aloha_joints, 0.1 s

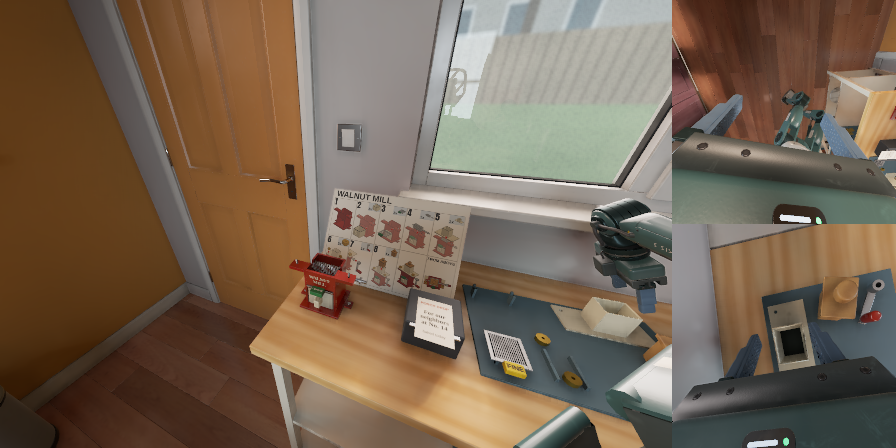R joints 96 97 -99 66 -119 91 99, 216 -792 117, -32 -40 -86, -78 63 0, 67. L joints 22 131 0 92 132 -111 32, 268 469 427, 0 0 -100, 50 -87 0, 110. Torso joints 344. Base. Head -21 29. Camera 114 -33 500, 82 -32 -48, -36 -93 0
[0.390, 2.291, -0.004, 1.610, 2.302, -1.929, 0.550, 1.00, 1.669, 1.686, -1.733, 1.153, -2.085, 1.587, 1.728, 0.61, 0.344, 0.000, 0.000, 0.000, -0.370, 0.498]

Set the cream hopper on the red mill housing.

[0.390, 2.291, -0.004, 1.610, 2.302, -1.929, 0.550, 1.00, 1.662, 1.685, -1.741, 1.156, -2.078, 1.577, 1.738, 0.61, 0.344, 0.000, 0.000, 0.000, -0.370, 0.498]
